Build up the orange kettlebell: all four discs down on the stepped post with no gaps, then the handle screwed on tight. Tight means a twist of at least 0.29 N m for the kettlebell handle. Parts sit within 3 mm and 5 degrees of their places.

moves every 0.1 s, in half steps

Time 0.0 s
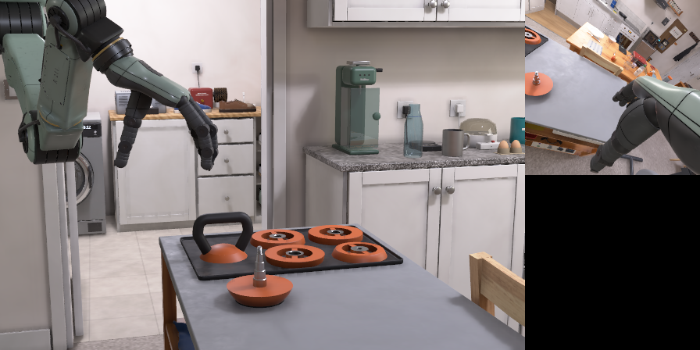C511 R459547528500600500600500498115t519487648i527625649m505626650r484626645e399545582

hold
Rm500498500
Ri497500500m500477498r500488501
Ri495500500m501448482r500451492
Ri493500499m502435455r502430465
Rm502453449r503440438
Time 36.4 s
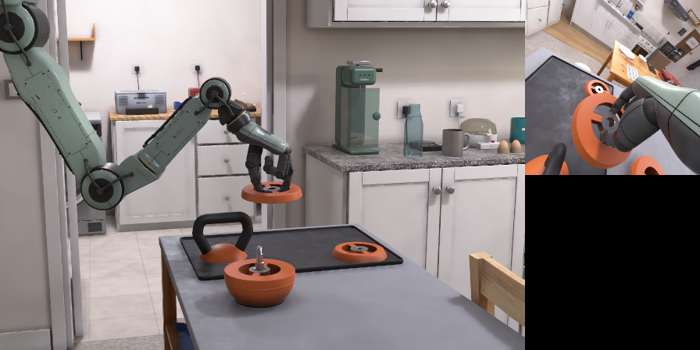C511 R503588663502600501600498498021t521529649i522584650m508554576r487552568e406586661

R485484397
R485488397
R485494397
R484496399498500500500
R482500398t505533489i503468489
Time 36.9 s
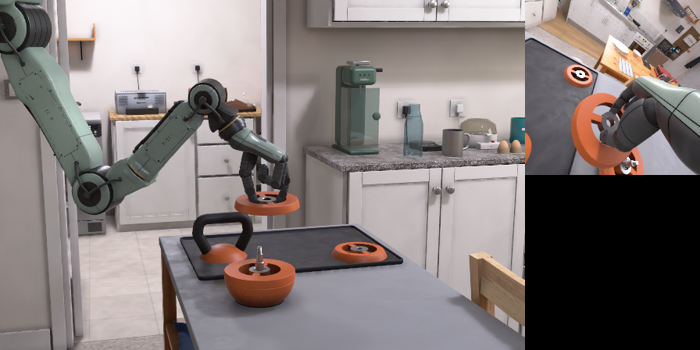C511 R500588634502600500600498498021t521529649i522584650m508554576r487552568e405585649

R484504399
R484508401
R485510407
R486512418
R487510432
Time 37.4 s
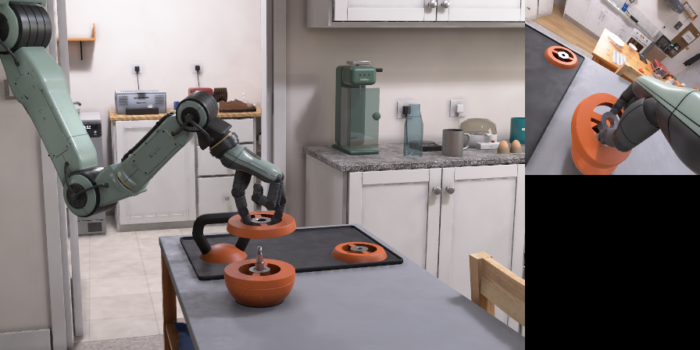C511 R497594609502600500600498498021t523529649i521584650m508554576r487552568e403584639

R492508451
R494504470
R495500487t501534489
R496496497
hold
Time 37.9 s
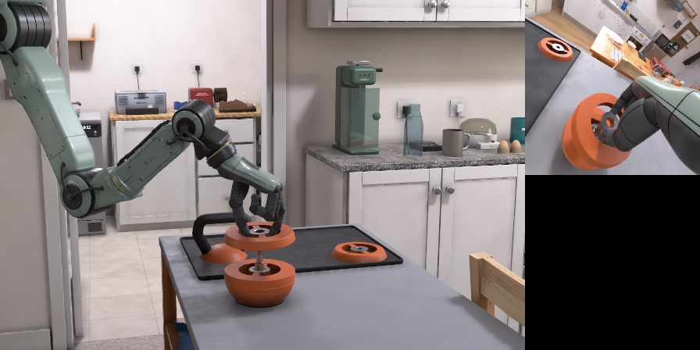C511 R496597603502600500600498498021t523529649i521584650m508554576r487552568e401584636

hold
R498488500
hold
R498492500
R496498501
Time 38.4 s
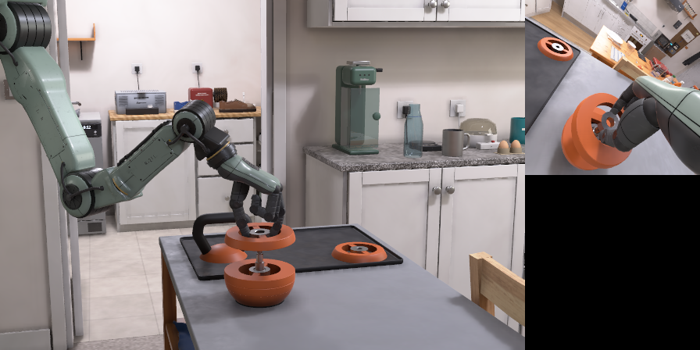C511 R496598602502600500600498498021t523529649i521584650m508554576r487552568e401584636

R496512501
R496526499
R498532500
R498530502
R498522502
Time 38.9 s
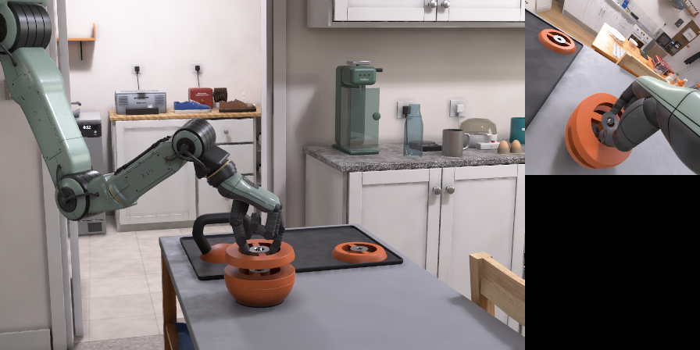C511 R496608602502600500600498498021t523529649i521584650m508554576r487552568e398586638

R498512502
R498506502t501533489
R498504502
R498506502
R498506500
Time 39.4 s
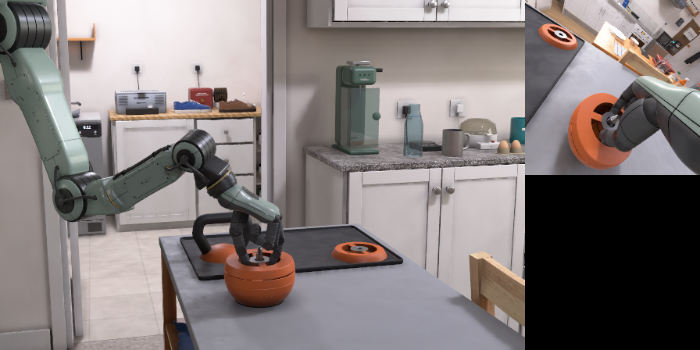C511 R496613602502600500600498498021t522529649i521584650m508554576r487552568e396587639

R498504500
R498502500
R498504502
hold
hold
R498508500t500525493i503475493
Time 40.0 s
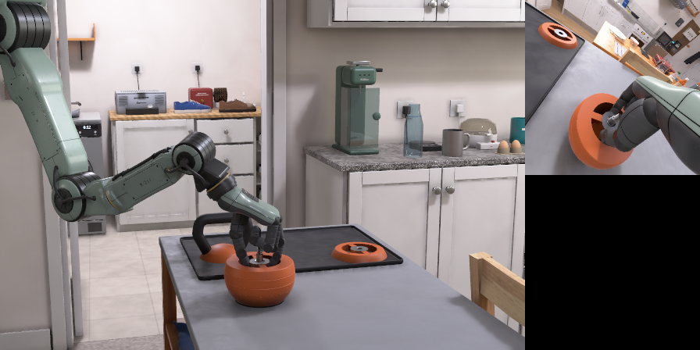C511 R496613602502600500600498498020t522530649i521584650m508554576r487552568e396587639

R498506500t500509498i501491498
R498502500t500499500i500501500
R498500500
R498498500t500499500
R498496500t500499500i501500500
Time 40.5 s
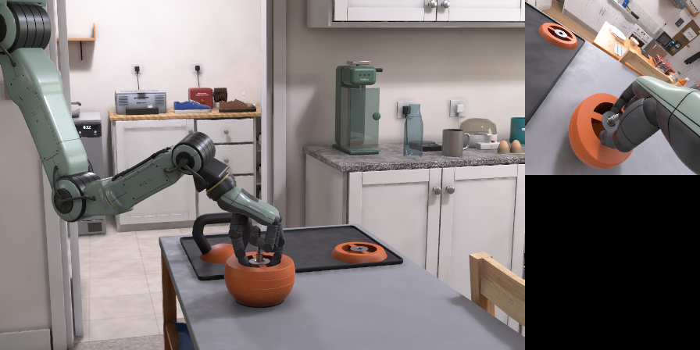C511 R496613602502600500600498498024t522528649i520587650m508554576r487552568e396587639

R500494500t500497500i500501500
R500488500i500501500
R500476500
R500464502
R505452507m500499503r500499502
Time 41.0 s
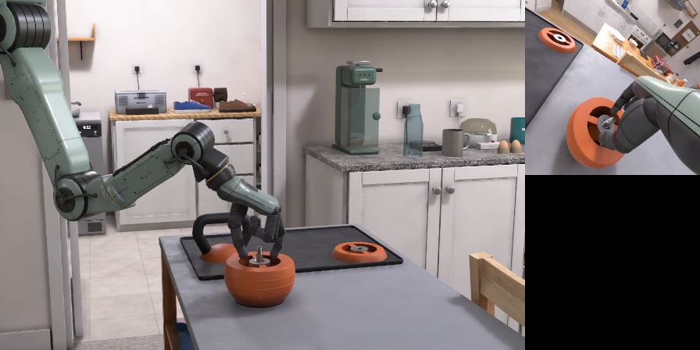C511 R496607603502600500600498498027t522525649i520588650m508554576r487552568e397587639

R515448517t499499500i500499500m500499507r500498506
R535462540t498500500i499499500m500500507r500499506
R555482562500498502500m500500507r500499507
R568498575500496502500m500500507r500499506
R573504580500494500500m500500503r500498505
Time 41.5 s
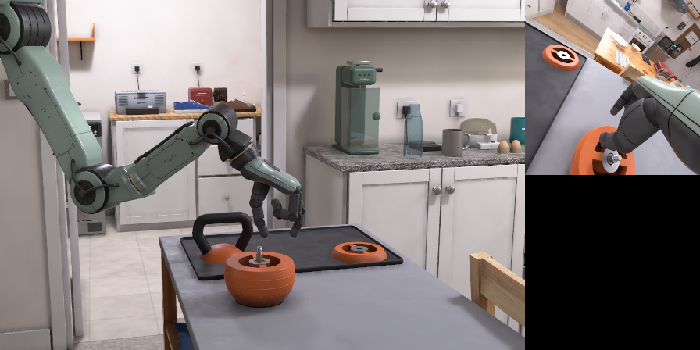C511 R509601617501600500600499500026t520525649i520588650m508552587r487549578e406583641

R573508582m500500503
R571510582500496498500m500500502
R571512582500494498500
R571514582500494498500
R573516582500496498500m500500501
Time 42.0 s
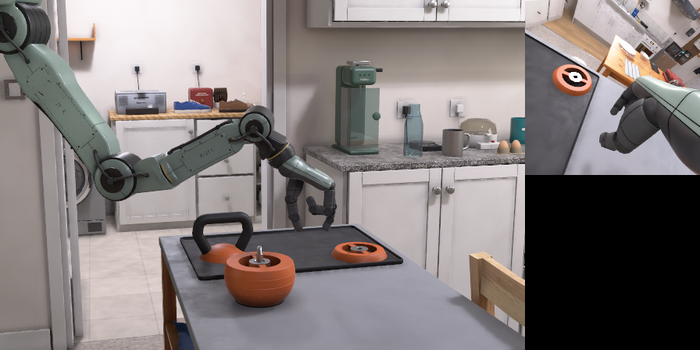C511 R528604640501600500600500505026t520525649i520588650m508552589r487548579e418577649

R573520582500496498500
R571522580500496498500
R569522580501496496500
R569526580501496496500
R569530580500496498500
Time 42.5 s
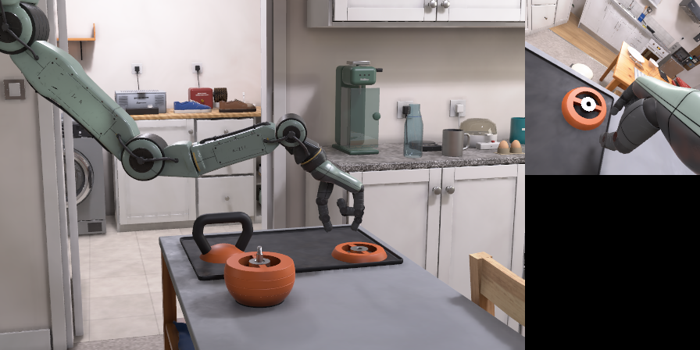C511 R547610663500600500600500509026t520525649i520588650m508552589r487548579e431568657

R563530570500496498500
R553532560
R537530540
R520524522
R509516508
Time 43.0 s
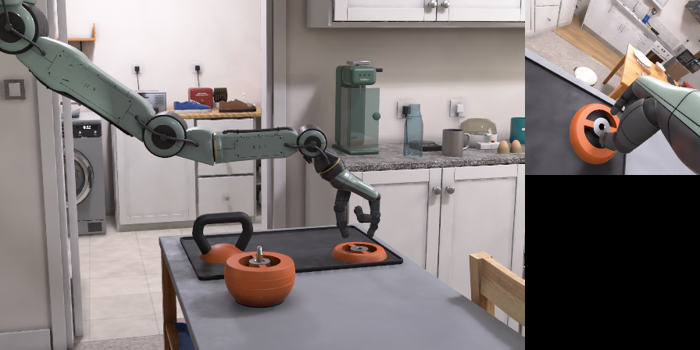C511 R558618676500600500599500510026t520525649i520588650m508552590r487548579e442555664

hold
hold
hold
R500508498
R500518498
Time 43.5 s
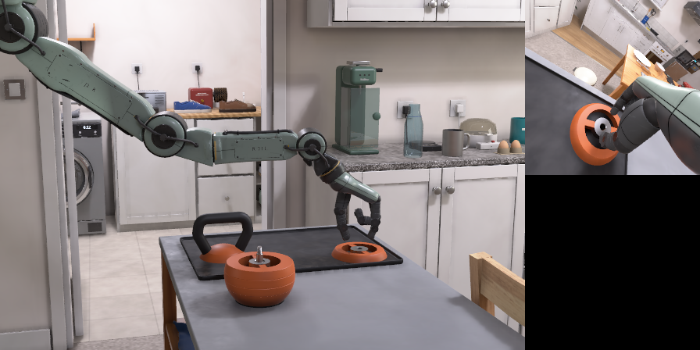C511 R558620675501600501599499510026t520525649i520588650m508552589r487548579e442555664

R500528500500498500500
R500536500
R500534500
R500524500
R500518500
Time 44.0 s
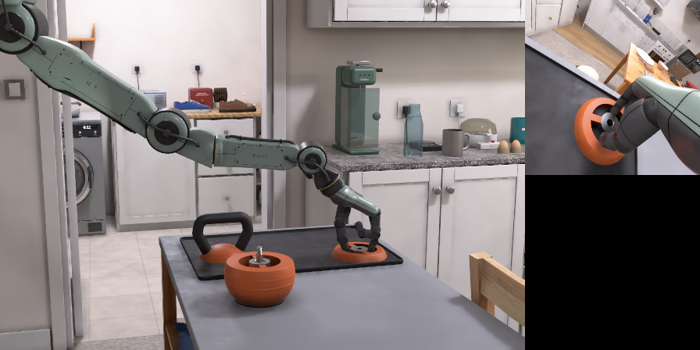C511 R558627675501600501599499511026t520525649i520588650m508552590r487548579e444553664

R500514500i500499500
hold
R498504500
Rt499498500
hold
Ri500497500
Rt499499501i500494500
Ri500497500
Rt500510498i501489497m500500499r500500499
Rt501522494i503479494m500500496r500500497
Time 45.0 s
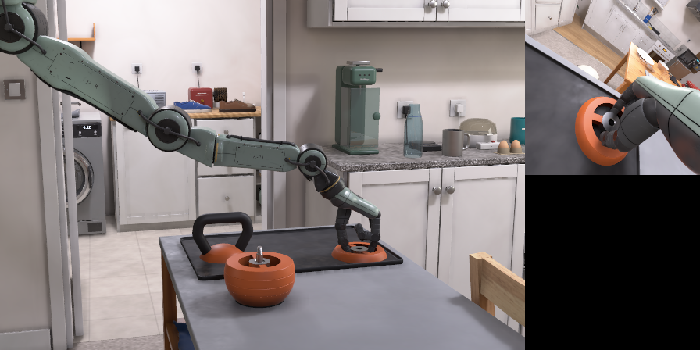C511 R558629675501600501599499511023t520527649i520586650m508552589r487548579e444552664

Rt503530491i505470491r500500496
Ri505470491m500500496
Rt503528492i505469491m500500496r500500497
Rm500500496r500500497
Rm500500496r500500497
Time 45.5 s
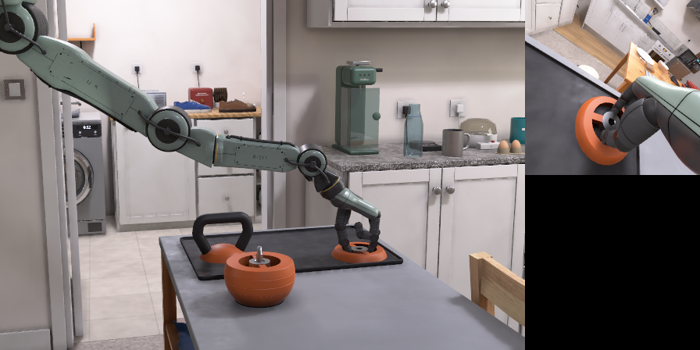C511 R558629675501600501599499511020t520530648i520585650m508552583r487548574e444552664

Rm500500496r500501497
Rm500500496r500501497
R500498500
R500494500m500501497r500501497
R500492500
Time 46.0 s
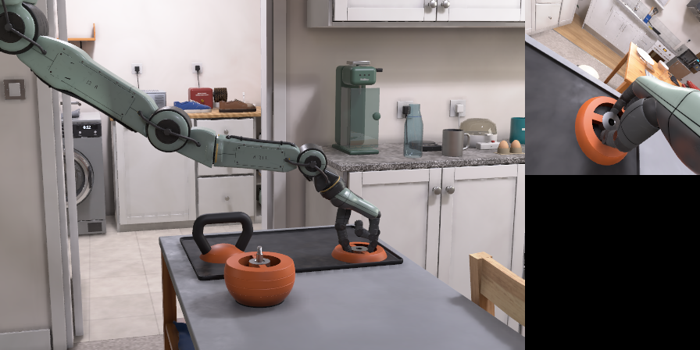C511 R558629675501600501599499511020t520530648i520585650m508553577r487550570e444552664

R500488500
R500486500m500501499r500502499
R502482500
R502480500
R502478500t503530491
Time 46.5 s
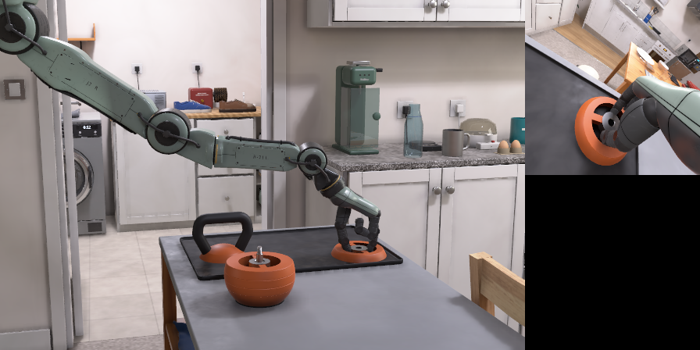C511 R558628675501600501599499511021t520529649i520584650m508554575r487552567e443553664

R500476500
R498470498
R495456495
R490448490
R479444475
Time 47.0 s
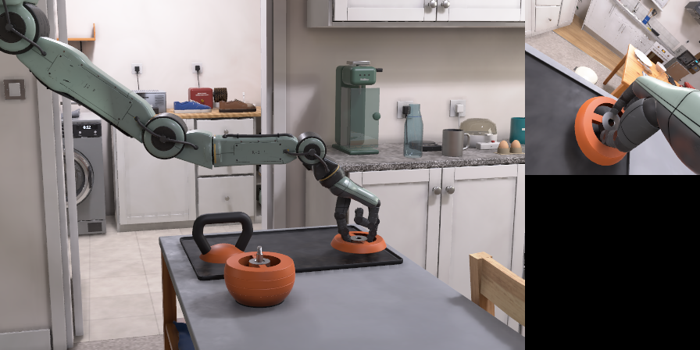C511 R557620674501600500599499511021t520529649i520584650m508554575r487552567e441557663

R463446460
R452448445500500500500
R444450437
R435454427500502500500
R430456422500504502500
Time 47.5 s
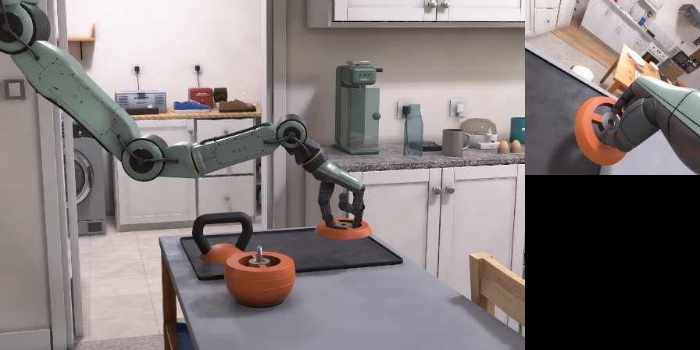C511 R545608659503600500599497510021t520529649i520584650m508554575r487552567e429569657

R427460420500504502500
R427462420
R427468418500502502500
R427470418500504502500
R425472417502504502500
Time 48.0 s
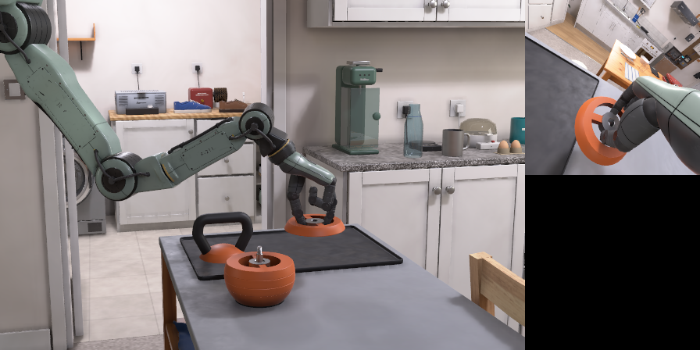C511 R525600637503600500600497507021t520529649i520584650m508554575r487552567e417578648

R425472417502504502500
R425476417
R425478417500502502500
R429482420
R434486425500502502500
